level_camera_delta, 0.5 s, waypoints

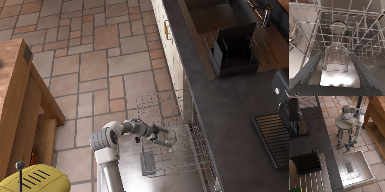R -22 1272 755, 70 71 9, -12 0 99, 80. Camera 1386, -9 76 64, 99 12 0

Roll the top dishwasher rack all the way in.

R340501534503492484500
